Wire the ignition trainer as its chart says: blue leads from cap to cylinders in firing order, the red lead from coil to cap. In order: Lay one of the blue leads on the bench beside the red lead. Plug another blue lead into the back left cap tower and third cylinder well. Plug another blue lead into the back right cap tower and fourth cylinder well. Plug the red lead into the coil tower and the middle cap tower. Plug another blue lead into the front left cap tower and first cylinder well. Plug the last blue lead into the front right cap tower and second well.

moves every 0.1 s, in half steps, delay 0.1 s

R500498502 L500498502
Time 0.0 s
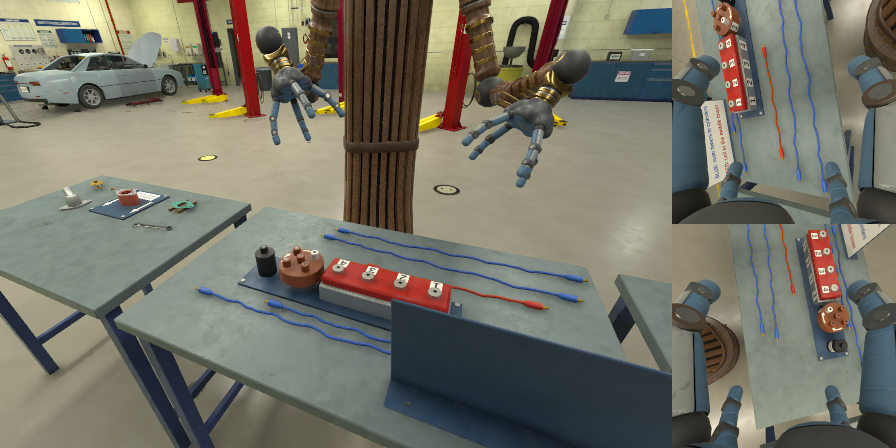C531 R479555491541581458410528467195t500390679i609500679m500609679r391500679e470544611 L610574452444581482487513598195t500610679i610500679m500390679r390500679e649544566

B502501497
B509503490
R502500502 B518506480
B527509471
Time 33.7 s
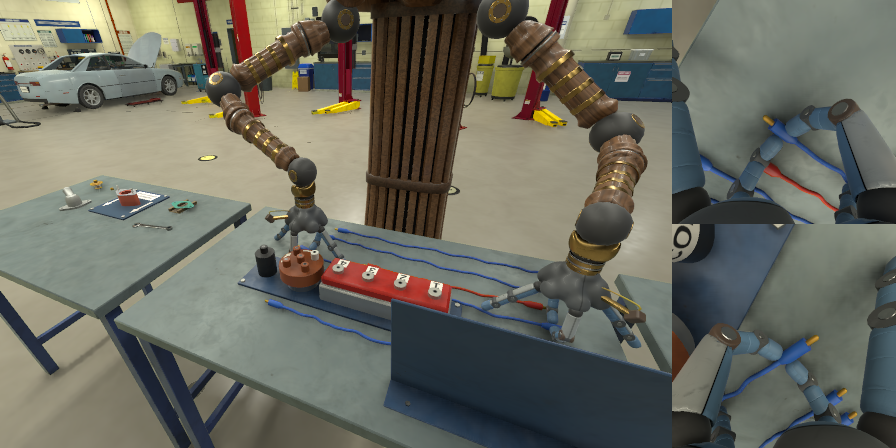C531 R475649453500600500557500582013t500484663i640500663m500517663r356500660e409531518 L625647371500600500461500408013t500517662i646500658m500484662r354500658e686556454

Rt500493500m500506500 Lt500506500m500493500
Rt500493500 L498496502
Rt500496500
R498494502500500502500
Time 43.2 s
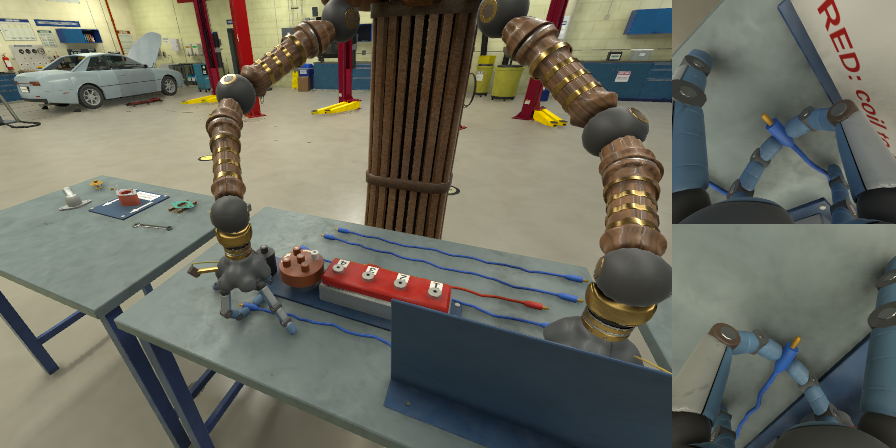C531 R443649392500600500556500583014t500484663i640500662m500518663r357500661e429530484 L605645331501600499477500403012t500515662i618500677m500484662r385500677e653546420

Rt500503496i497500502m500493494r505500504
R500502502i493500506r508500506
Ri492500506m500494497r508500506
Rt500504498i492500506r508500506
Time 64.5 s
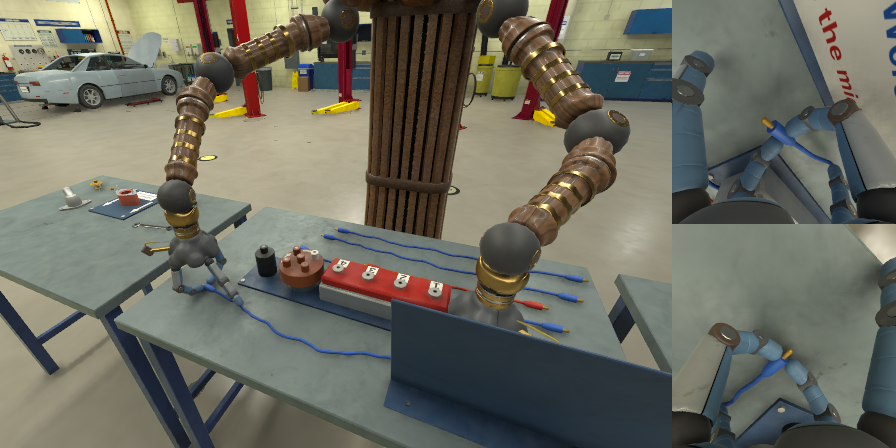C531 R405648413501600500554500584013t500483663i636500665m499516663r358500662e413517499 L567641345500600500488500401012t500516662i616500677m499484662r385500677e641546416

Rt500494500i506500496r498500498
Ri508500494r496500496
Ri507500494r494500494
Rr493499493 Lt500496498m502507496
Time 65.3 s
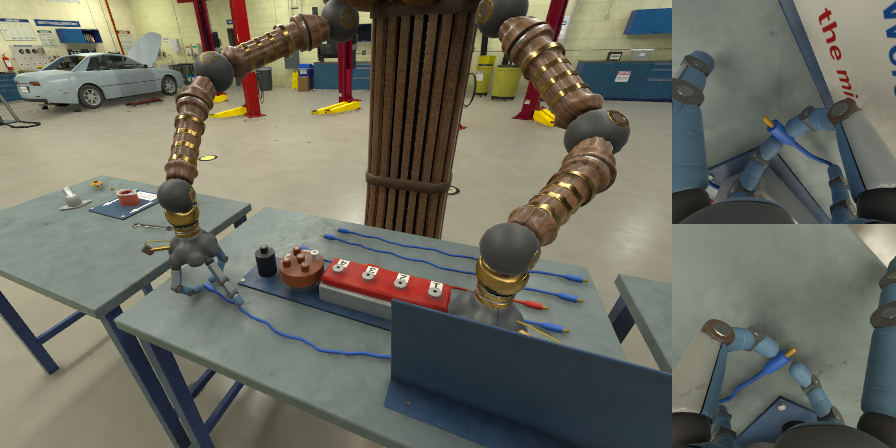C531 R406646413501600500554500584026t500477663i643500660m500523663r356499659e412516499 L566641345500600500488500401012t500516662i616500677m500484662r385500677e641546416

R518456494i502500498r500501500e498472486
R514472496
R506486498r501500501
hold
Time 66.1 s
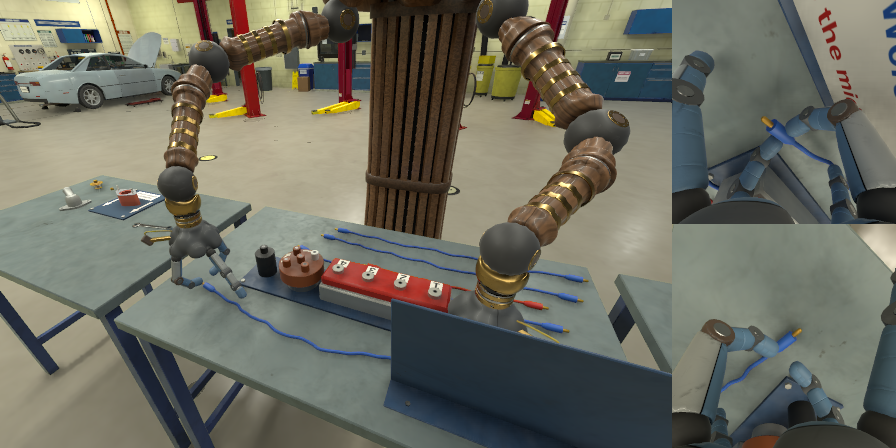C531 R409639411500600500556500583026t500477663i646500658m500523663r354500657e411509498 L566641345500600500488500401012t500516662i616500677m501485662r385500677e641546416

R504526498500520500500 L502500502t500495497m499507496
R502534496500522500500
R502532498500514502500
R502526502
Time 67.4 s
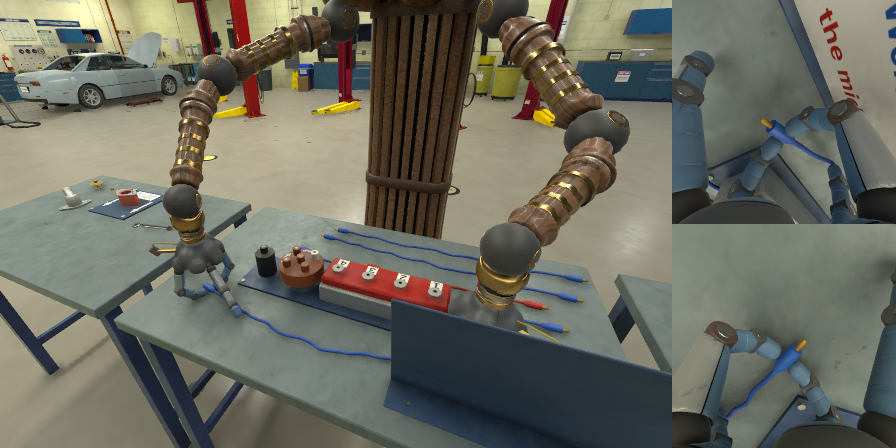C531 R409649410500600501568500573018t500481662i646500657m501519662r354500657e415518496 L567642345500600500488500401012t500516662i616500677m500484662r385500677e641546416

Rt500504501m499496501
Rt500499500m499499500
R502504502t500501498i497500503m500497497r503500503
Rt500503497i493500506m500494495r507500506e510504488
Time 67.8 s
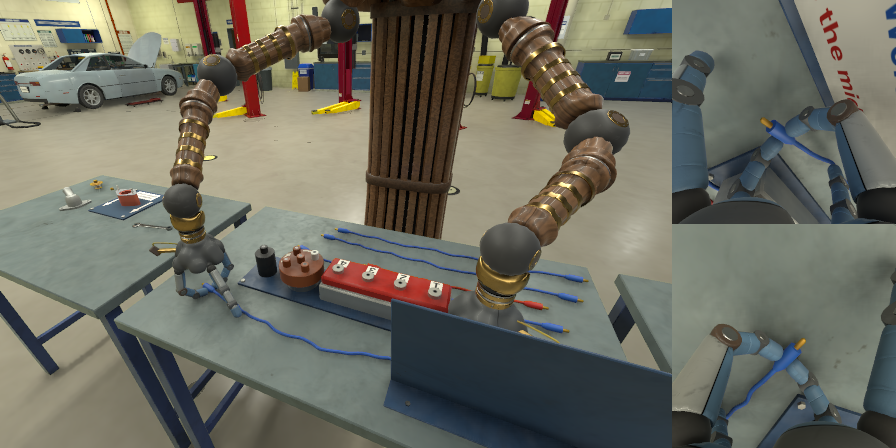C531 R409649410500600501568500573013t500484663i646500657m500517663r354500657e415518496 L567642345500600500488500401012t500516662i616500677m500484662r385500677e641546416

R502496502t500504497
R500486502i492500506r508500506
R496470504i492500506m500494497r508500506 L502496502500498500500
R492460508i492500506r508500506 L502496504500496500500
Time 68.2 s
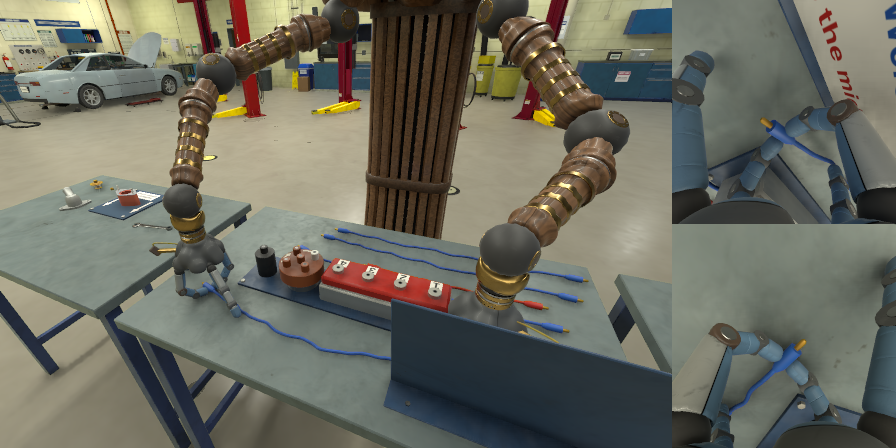C531 R409648410500600501568500573012t500484661i639500663m500516661r361500663e415517495 L567642345500600500488500401012t500516662i616500677m500484662r385500677e641546416

R490466508i492500505r508500505 L502498504500496500500
R490480508502500500500i492500505m500494496r508500505
R496490504t500504498i492500505r508500505 L500498500500498500500
Ri492500505r508500505
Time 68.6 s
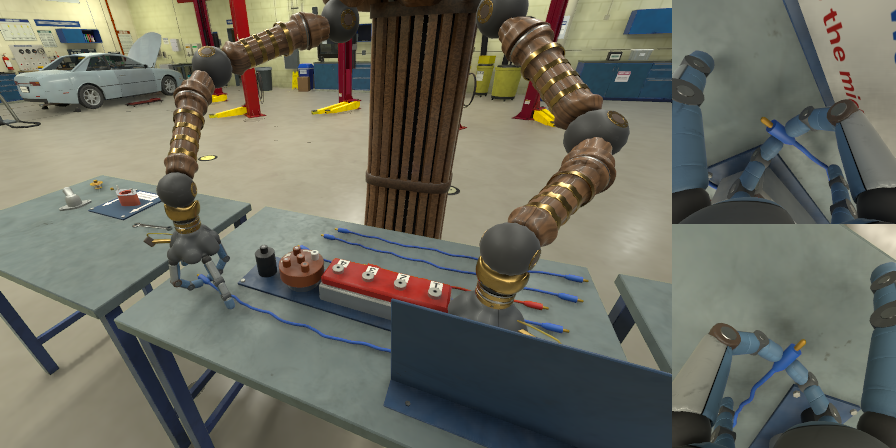C531 R407642411500600501568500573012t500484661i629500670m500516662r370500670e412513498 L567641345500600500490500400012t500516662i616500677m500484662r385500677e641547416

Ri492500504r509500505 L502498502
R502498502
hold
Ri496500502m500493496r504500501
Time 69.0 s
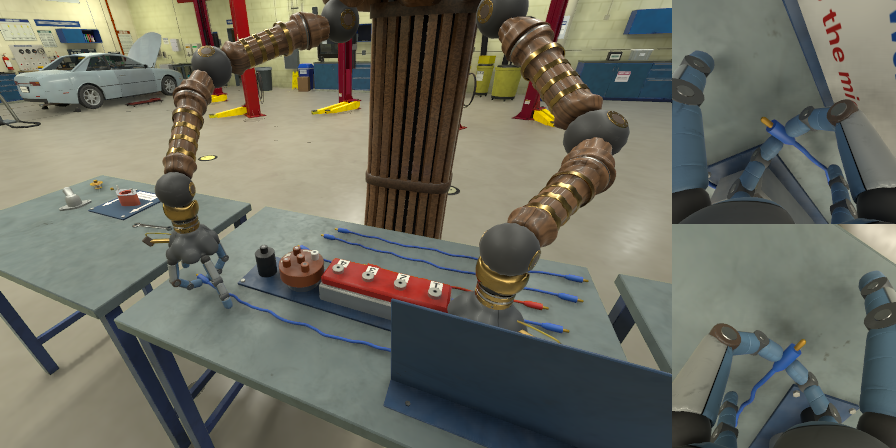C531 R407642411500600501568499573012t500485662i620500675m500516662r380500675e412513497 L566641345500600500491500400012t500516662i616500677m500484662r385500677e641547416

R502496502500500502500 L502498502498500498500m500508494
R502494502500500504500t500505497m500492495r503500501 L502496502496498496500
R502484504502504514500 L502484504492496488500
R502470506505508528500i499500500e511470468 L502470506484492476500
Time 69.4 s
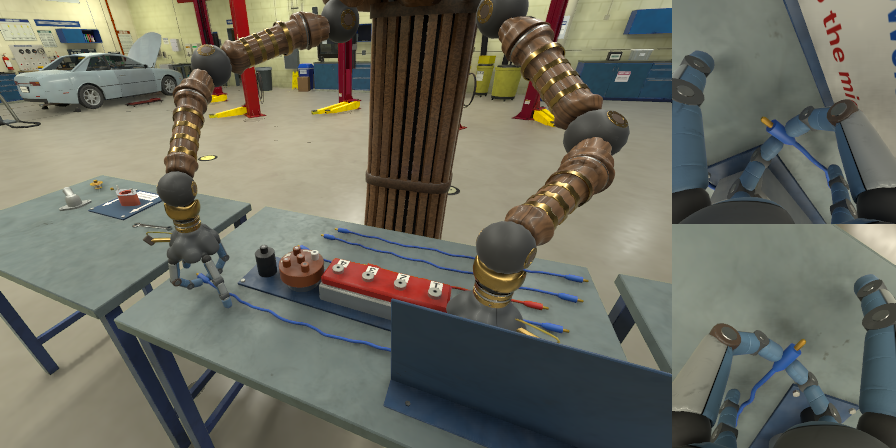C531 R407641411497600502568501573012t500485662i616500677m500516662r384500677e412512497 L567641345503600498492499400011t500516662i616500677m500485662r385500677e641546416

R506458506507506538500e515468462 L502462508477492468500t500495496
R506456508507502542500e517482466 L502460508473496465500
R506458508507496542500e521488464 L502460508473500465500
R506460508505494542500e525488458 L502460508473502465500
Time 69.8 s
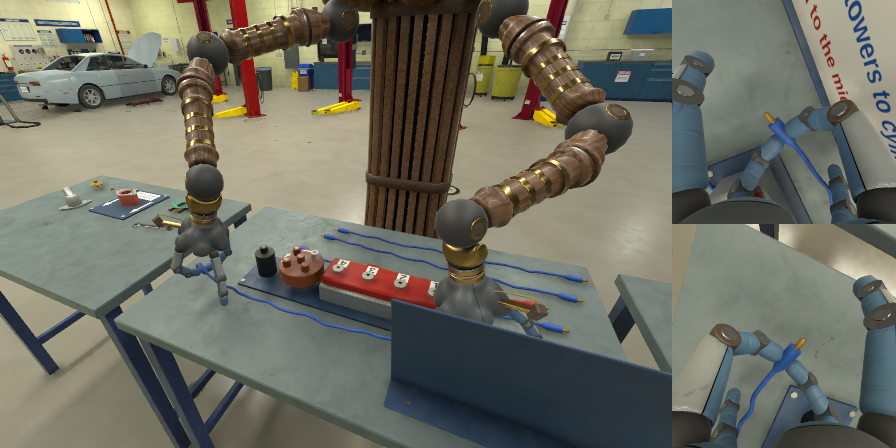C531 R407633412469595507568517571011t500485662i615500677m500516662r385500677e413504492 L568633346526595481494482402010t500515662i616500677m500485661r385500677e638543412

R506464508503494544500e525504466 L504464510471502467500
R504466508501496546500e527518471 L504466510469502467500
R506470508499498546500e529532473 L504468510469500469500
R504472510499498546500e533532469 L504472508469498469500
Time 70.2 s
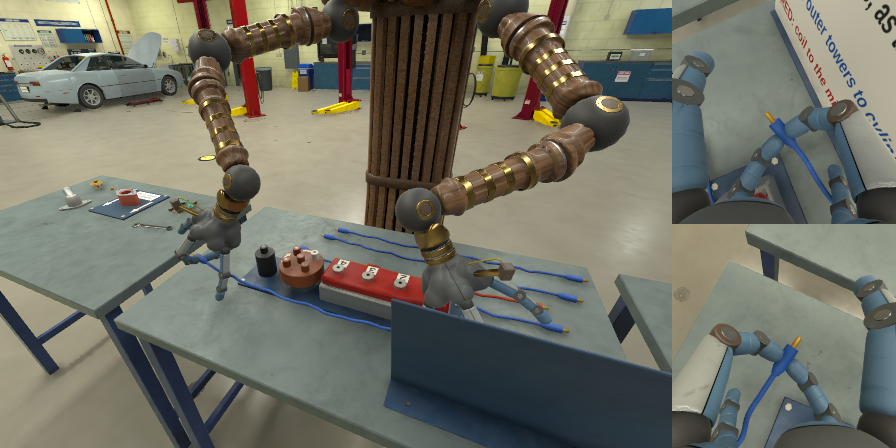C531 R406624414440580506556537574011t500485662i615500677m500516662r385500677e417503487 L569624347547579460486463408010t500515662i616500677m500485661r385500677e632538409

R504480508499500536500e535526465 L504478506475498474500
R502486504502500522500e524522478 L502486504486498484500
R500494504502500510500e512520492 L504494502494498494500
L504498502
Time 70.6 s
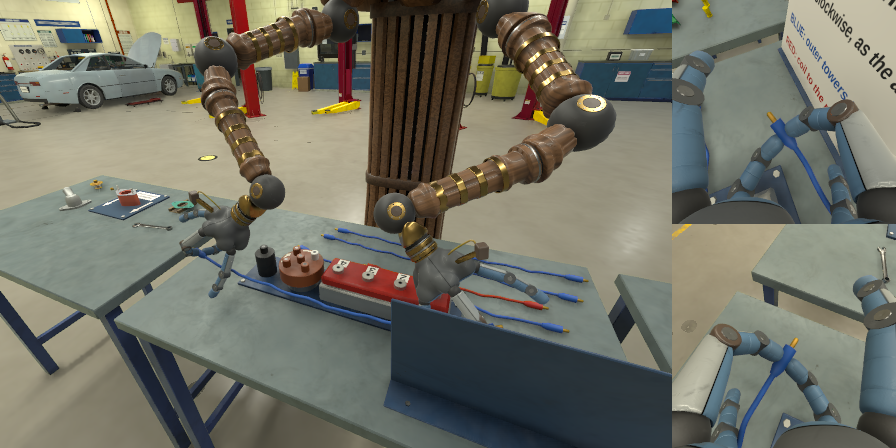C531 R406620414424564505546548574011t500485662i615500677m500515661r385500677e421508482 L570620347558564450480451415011t500516662i616500677m500485661r385500677e624538407

hold
hold
hold
Rt500506496i502500499m500490494r498500499
Rt500510492i503500499m500484488r497500499
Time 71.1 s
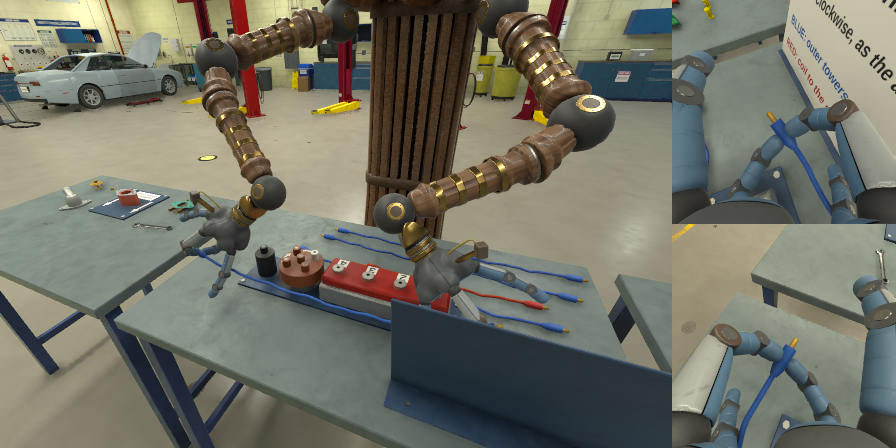C531 R406620415423564506546549574011t500485662i615500677m500515661r385500677e422508482 L570620347558564450481451415011t500516662i616500677m500485661r385500677e623538407

R496498504t500513490i502500499m500481485r498500499
R494498506 L502498502
R494498506i498500501r502500501
R496498504
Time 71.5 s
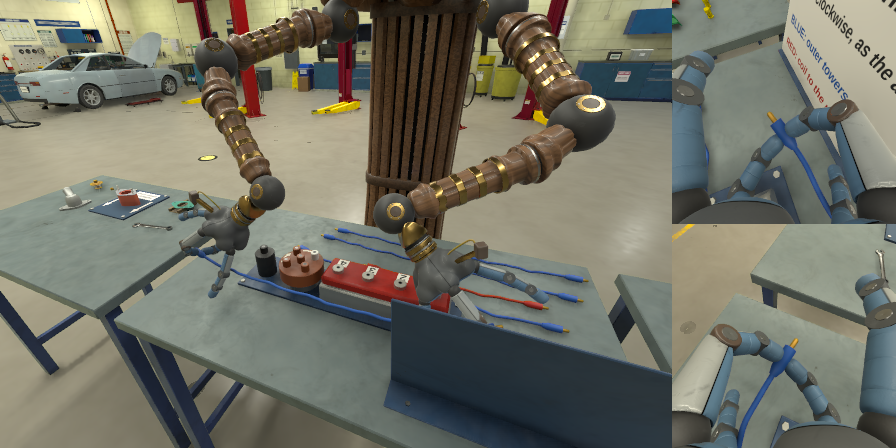C531 R405620415423564506546549574010t500485662i617500676m500515661r383500676e421508483 L570620347558564450481451415011t500516662i616500677m500485661r385500677e623538407

hold
hold
R498498502
R496498504
R492498506
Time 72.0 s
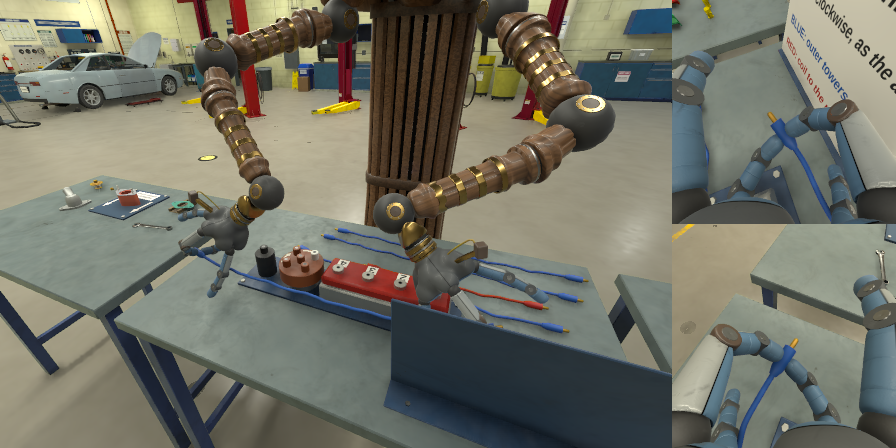C531 R405620415423564506546549574010t500485662i616500677m500515661r384500677e421508483 L570620347558564450481451415011t500516662i616500677m499485661r385500677e623538407

R492498506
R492498506
hold
hold
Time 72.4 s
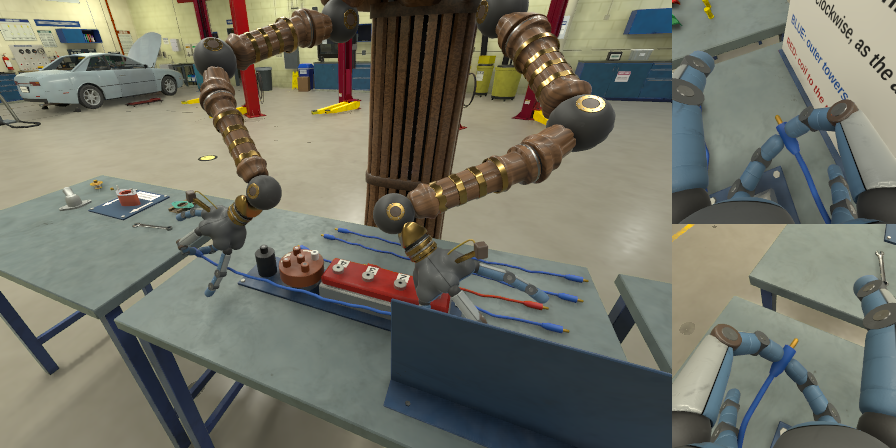C531 R403620416423564506546549574010t500485662i616500677m500515661r384500677e420508484 L570620347558564450481451415010t500515662i616500677m499485661r385500677e623538407

hold
hold
hold
hold
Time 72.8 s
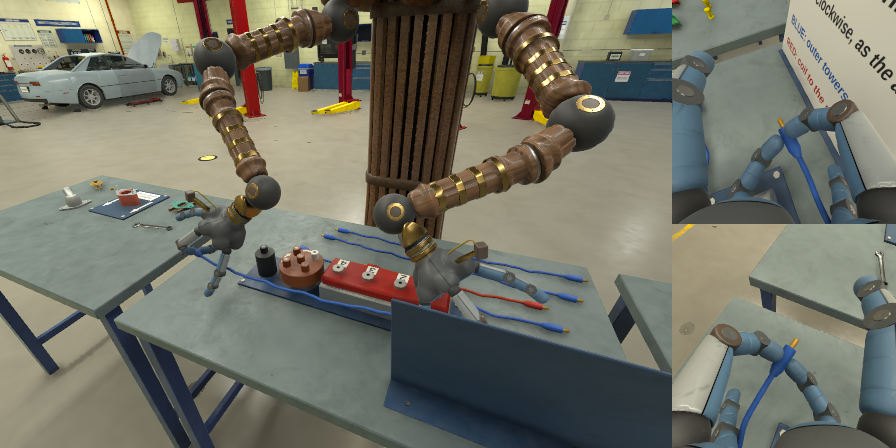C531 R403620416423564506546549574010t500485662i616500677m500515661r384500677e420508484 L570620347559564450481451415010t500515662i616500677m499485662r385500677e623538407

hold
hold
hold
R504498500 L504502502502500502500
R510498498 L508506500506500506500
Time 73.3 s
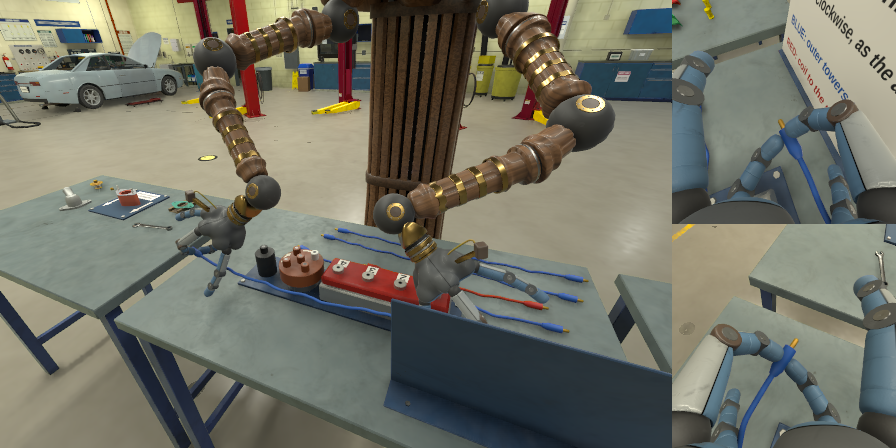C531 R403620416423564506546549574010t500485662i616500677m500515661r384500677e420508484 L570620347559564450481451415010t500515662i616500677m499485662r385500677e623538407

R520496494 L516516496516502514500
R528496491 L522526494524502522500
R532498491 L528530495526502524500
R534498489 L530530493527502527500
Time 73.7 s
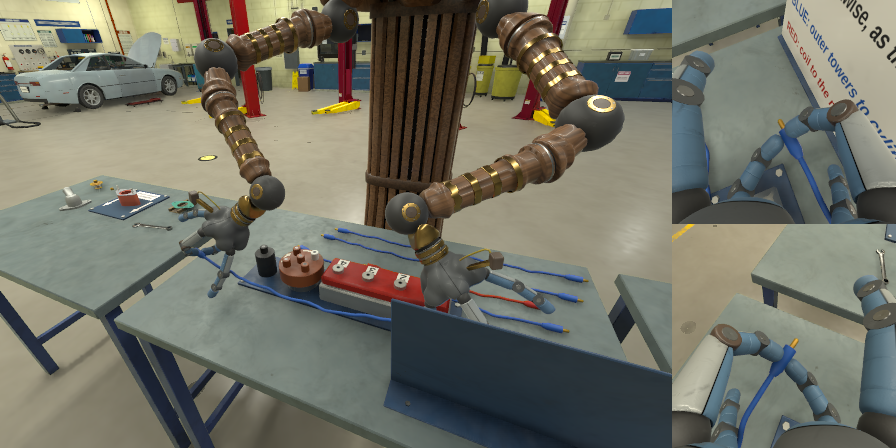C531 R406620414423564506546549574010t500485662i616500677m500515661r384500677e422509482 L572624347552574457484459410010t500515662i616500677m499485662r385500677e630538408

R536498487 L532530491527500527500
R538498487 L536530491525498526500
R538498487 L538530491523498528500
R542498485 L542530487523498528500
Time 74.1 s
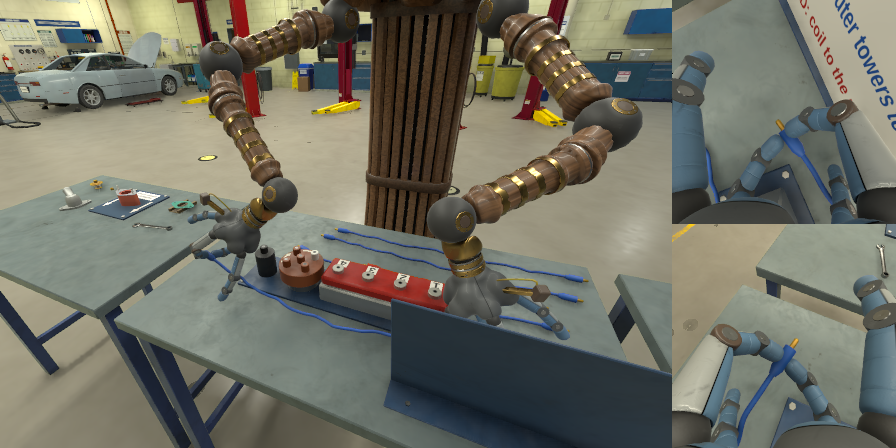C531 R414620411423564506546549574010t500485662i616500677m500515661r384500677e426511478 L578632345536590474490476404010t500515662i616500677m499485662r385500677e642540412

R544498485 L546530487523500528500
R546498483e535510471 L546530489521504530500
R544498483e537508469 L546528489519508530500
R542498483 L544526487517510526500
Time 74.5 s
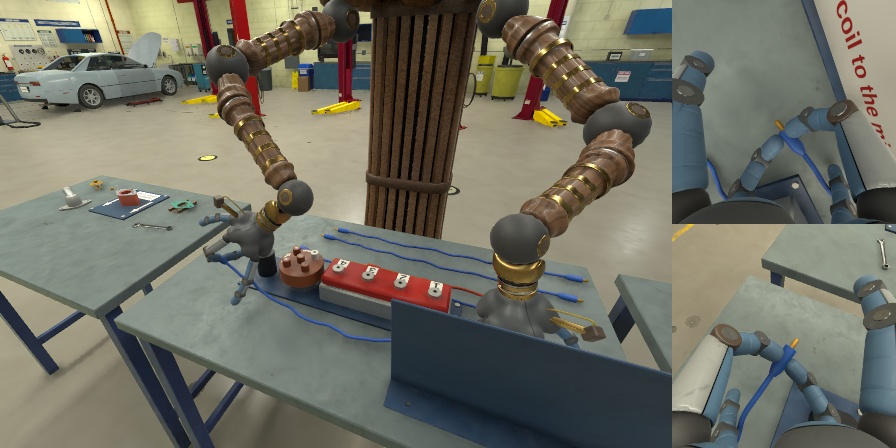C531 R424620407423564506546549574010t500485662i616500677m500515661r384500677e431512473 L587640342515598491493492401010t500515662i616500677m499485662r385500677e652543417

R528498491 L530518493512508518500
R514500496 L514508498506506510500
hold
hold
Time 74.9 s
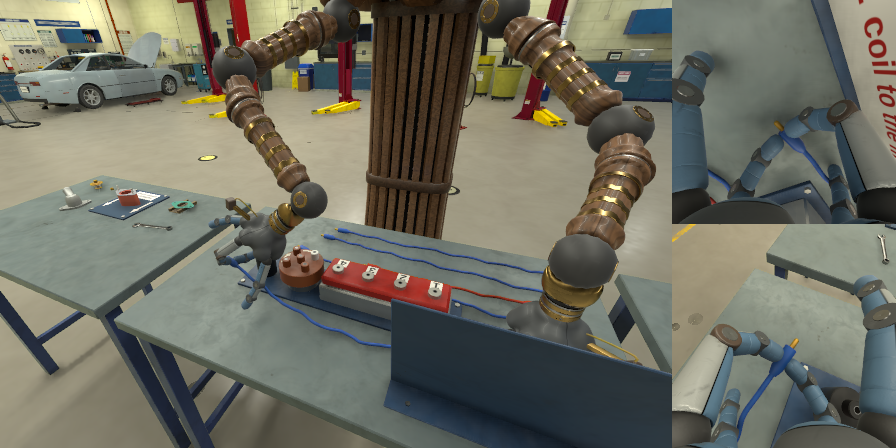C531 R431620404423564506546549574010t500485662i616500677m500515661r384500677e436513470 L593645340501600500487500401010t500515662i616500677m500485662r385500677e656545420

hold
hold
Lr499500500
L500498502t500497498i508500496m500505497r492500497
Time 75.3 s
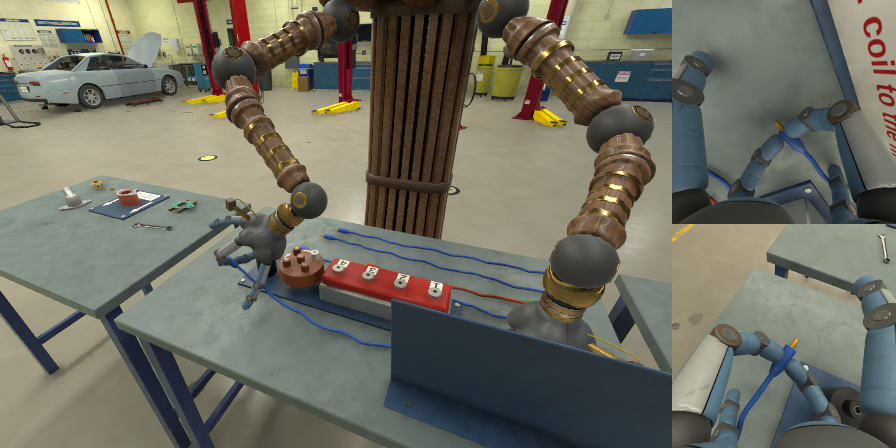C531 R430620404423564506546549574010t500485662i616500677m500515661r384500677e436514470 L593644340500600500487500401010t500515662i616500677m500485662r385500677e656545420

Lt500499500i517500491m500501499r480500489
Lt500501501i523500487m500499501r477500486
L500500504t500502501i520500487m500498501r479500486
R500498504 L500508504i515500489r485500488
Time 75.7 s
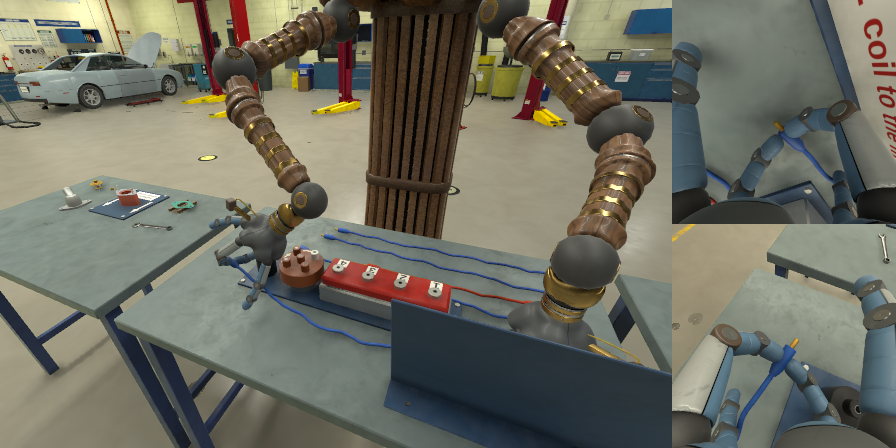C531 R431620404423564506546549574010t500485662i616500677m500515661r384500677e436514470 L594645340501600500487500401010t500515662i630500670m500485662r369500669e656545420

L500514502i509500492
L498512502r496500496
L498506504i503500497
L498502504i503500497
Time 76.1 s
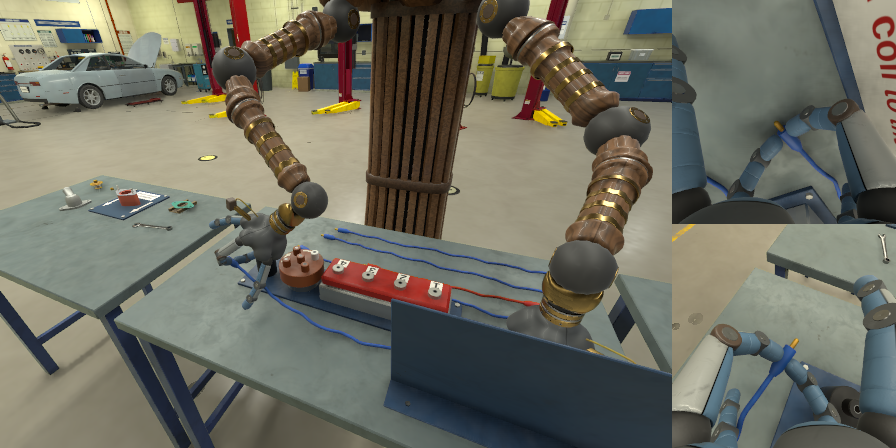C531 R431620404423564506546549574010t500485662i616500677m500515661r384500677e436514470 L594647340500600500487500401014t500517663i643500660m500483663r355500658e654546420

Li503500497
hold
Lt500499500
Li503500497
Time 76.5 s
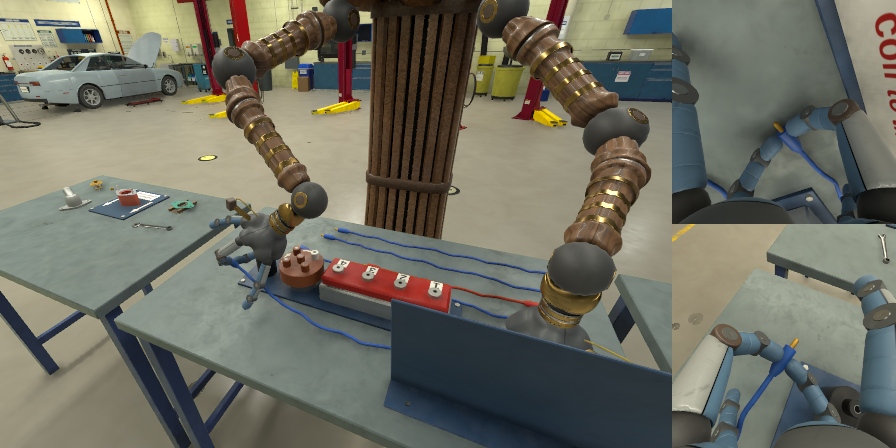C531 R431620404423564506546549574010t500485662i616500677m500515661r384500677e436514470 L593648340500600500487500401014t500517663i641500662m500483663r355500657e654546420

hold
Li503500497
L498496504i503500497
Li506500495m501500500
hold
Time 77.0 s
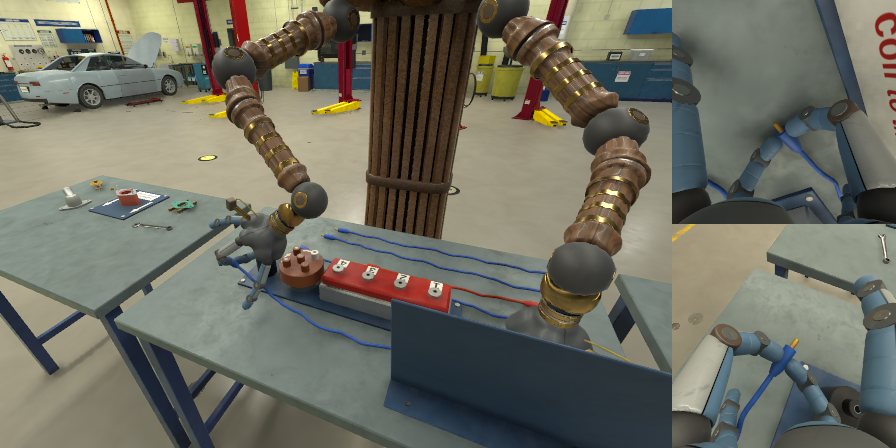C531 R431620404423564506546549574010t500485662i616500677m500515661r384500677e436514470 L593648340500600500487500401014t500516663i639500663m500483663r355500657e654546420

hold
Lt500503500m500497500
Lt500508500m500494500
Lt500507500
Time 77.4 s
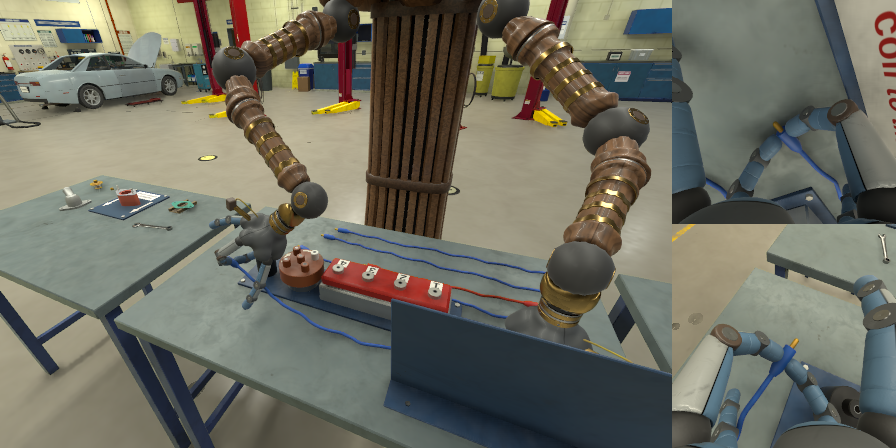C531 R431620404423564506546549574010t500485662i616500677m500515661r384500677e436514470 L593648340500600500487500401014t500517663i645500658m500483663r355500657e654546420

Lt500504500
hold
hold
L498494504
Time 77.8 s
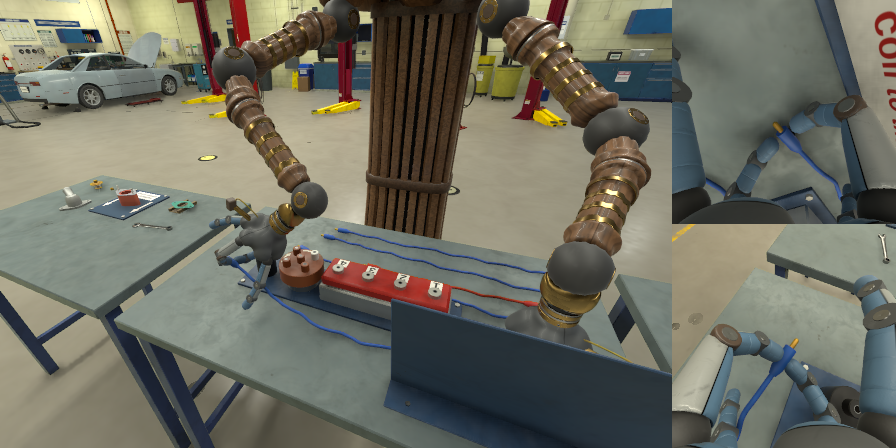C531 R431620404423564506546549574010t500485662i616500677m500515661r384500677e436514470 L593648340500600500487500401026t500523663i646500658m500477663r355500657e654546420

L490476508500504502500e498488490
L482458510500510502500
L482456508500512500500
L484464508500510500500
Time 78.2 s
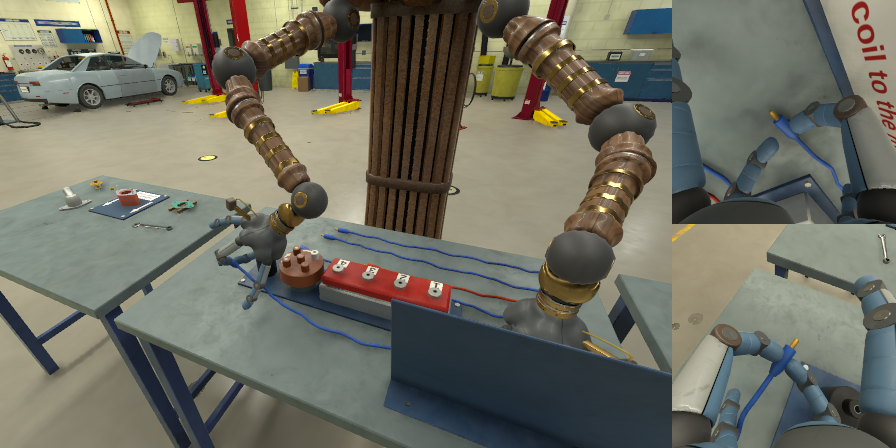C531 R431620404423564506546549574010t500485662i616500677m500515661r384500677e436514470 L591642341500600500483500402026t500523663i646500658m500477663r355500657e656544420

L490478506
hold
hold
L498506502500494500500
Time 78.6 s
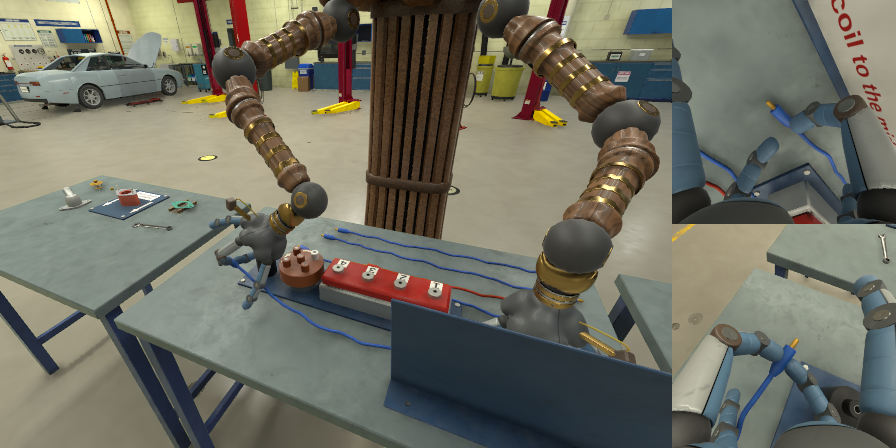C531 R431620404423564506546549574010t500485662i616500677m500515661r384500677e436514470 L589639342500600500479500402026t500523663i646500658m500477663r355500657e657542419

L498516502500488500500
L498528502500486500500
L500536502500488500500
L498534504500492500500
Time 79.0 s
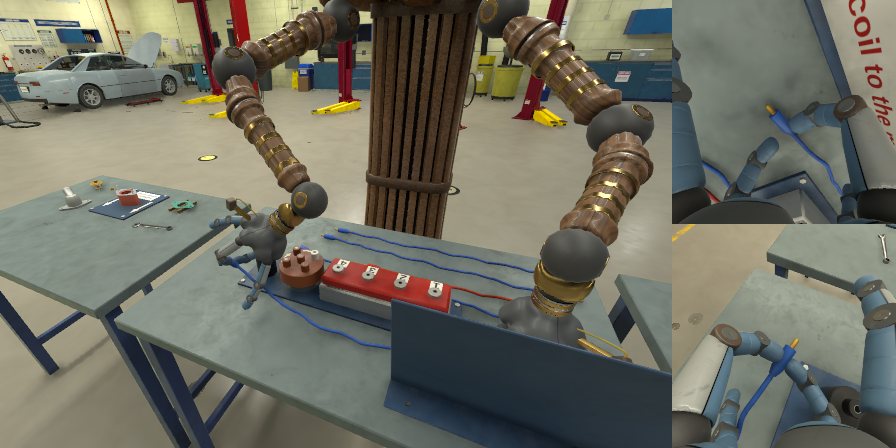C531 R431620404423564506546549574010t500485662i616500677m500515661r384500677e436514470 L589644342500600500488500401026t500523663i646500658m500477663r355500657e655544419

L498526502
L500516502
L500510504
hold
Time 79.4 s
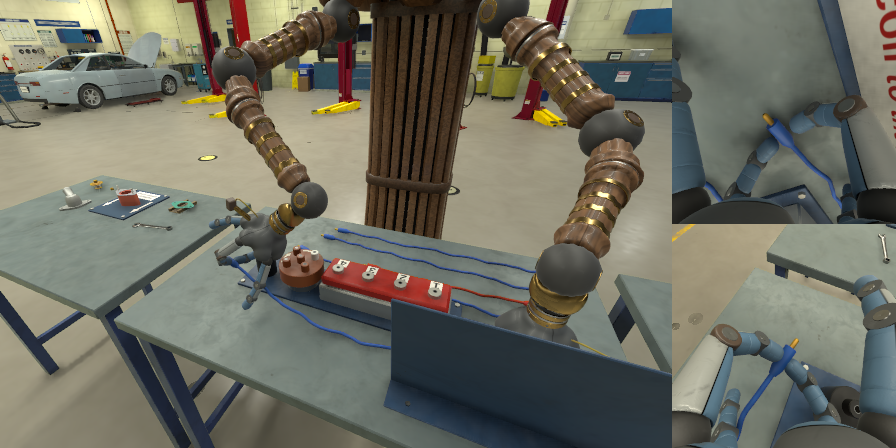C531 R431620404423564506546549574010t500485662i616500677m500515661r384500677e436514470 L589649341499600500490500400026t500523662i646500658m500477662r355500657e652547420

Lt500500501
hold
Lm499499501
Lt500498501m499502501
Lt500496501m500504501
L498500504
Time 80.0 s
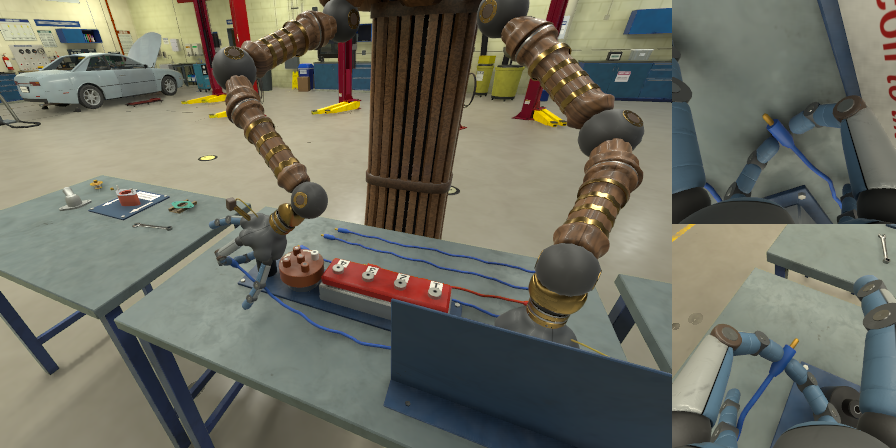C531 R431620404423564506546549574010t500485662i616500677m500515661r384500677e436514470 L589649342499600500490500400025t500522662i646500658m500478662r355500657e652547420

Lt500496501m500504501
Lt500496500m500504500
Lt500496500m500504500
Lt500500499m500501499
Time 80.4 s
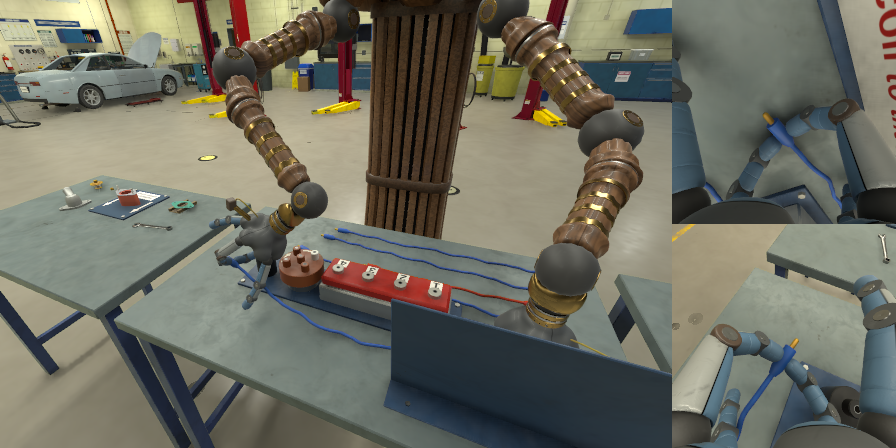C531 R431620404423564506546549574010t500485662i616500677m500515661r384500677e436514470 L589649342500600500490500400015t500517663i646500658m500483663r355500657e652547420

Lt500499498i498500502m500504497r502500502
Lt500497497i494500505m500507495r505500504
L500498502i490500508r508500506
L504482500500496498500i491500507r508500506
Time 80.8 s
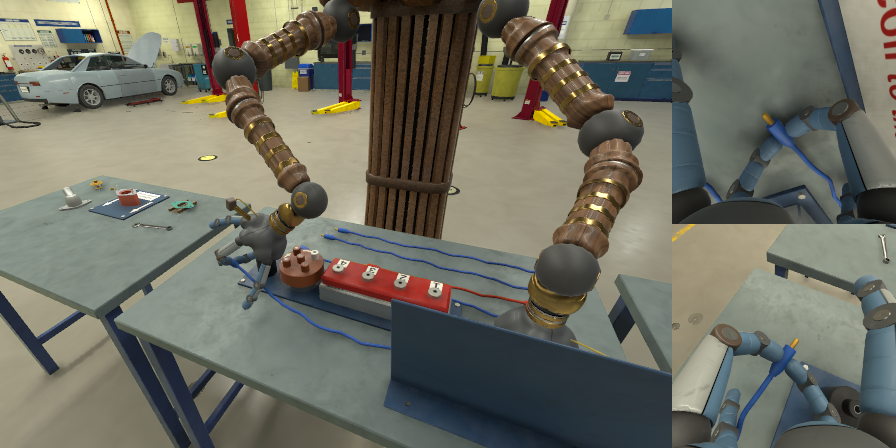C531 R431620404423564506546549574010t500485662i616500677m500515661r384500677e436514470 L589649342500600500490500400013t500516662i644500660m500484662r356500659e652547420

L510464498498492496500i492500506m500505497r508500506
L516442496492494488500t500496498i492500506r508500505e514472486
L516430498484496480500i492500505r508500505e516462480
L512428496481498474500i492500505r508500505
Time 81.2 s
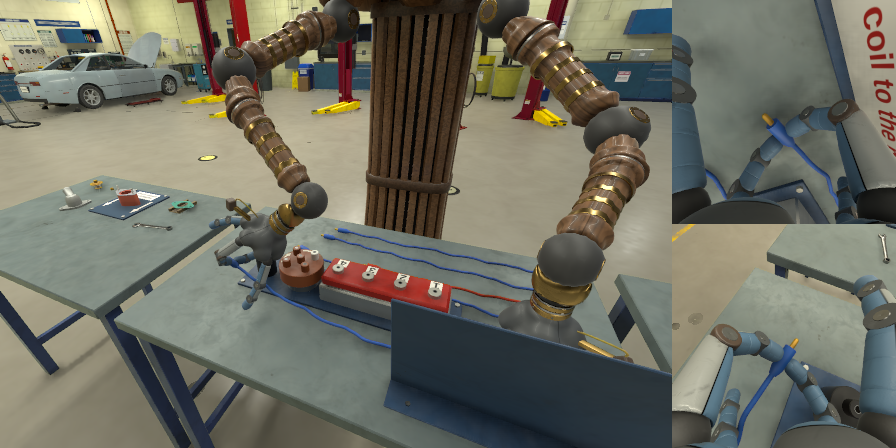C531 R431620404423564506546549574010t500485662i616500677m500515661r384500677e436514470 L591643341504600498494498400012t500516662i634500667m500484662r366500666e655544419

L508438498479500472500i493500504
L506446500479500470500i493500504r505500503
L504452500479500472500i493500504r505500503
L502460502482500476500r505500503
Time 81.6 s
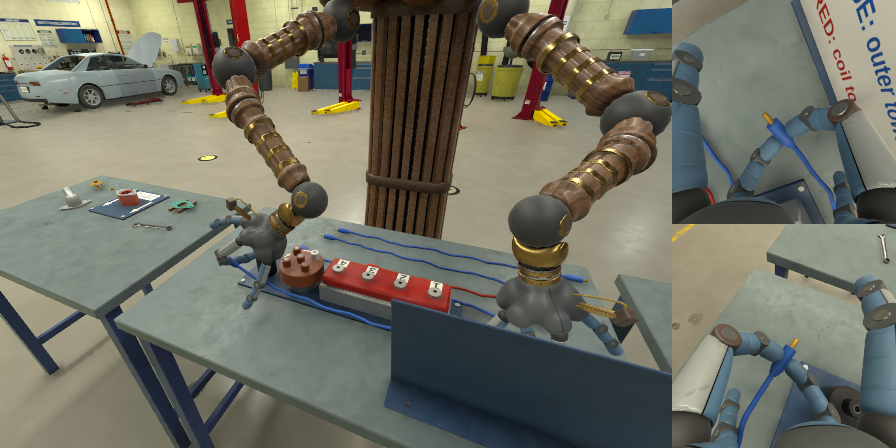C531 R431620404423564506546549574010t500485662i616500677m500515661r384500677e436514470 L594629339524595482493483402012t500516662i625500673m500484662r373500671e657537415

L502472504486500480500
L502482502492500488500i498500501r505500503
Lr505500503
L500498502500500500500
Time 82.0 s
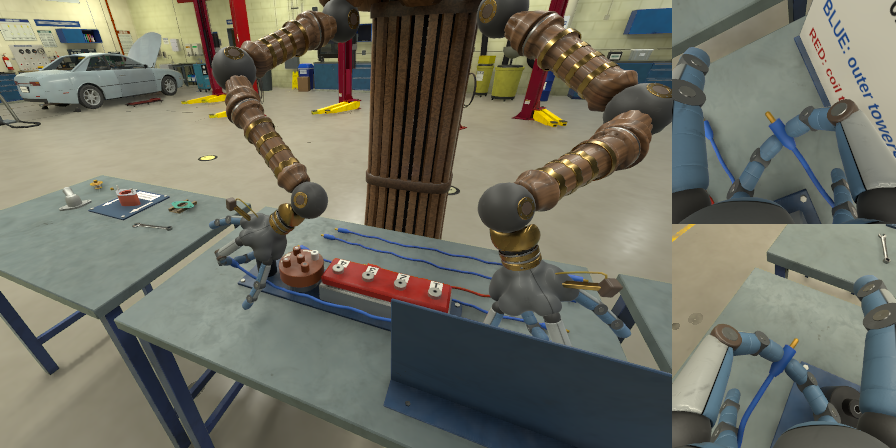C531 R431620404423564506546549574010t500485662i616500677m500515661r384500677e436514470 L595622339537588472489474404012t500516662i620500676m500484662r378500674e655534413

Li499500500r504500502
hold
hold
L498496504496498498500t500495496i498500501m500508495
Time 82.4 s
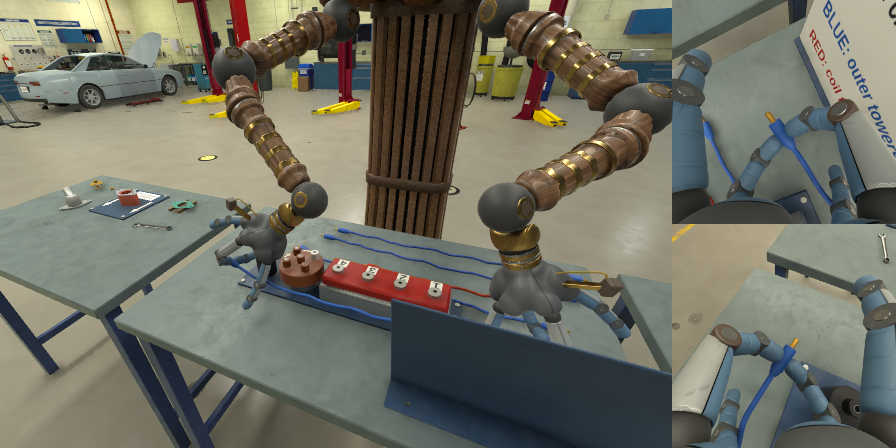C531 R431620404423564506546549574010t500485662i616500677m500515661r384500677e436513470 L595622339537588472489474404012t500516662i618500676m500484662r383500676e655534413

L498496504490498494500t500494496
L500496504482496486500i497500501m500509495
L500494502476494480500
L500494502474494476500
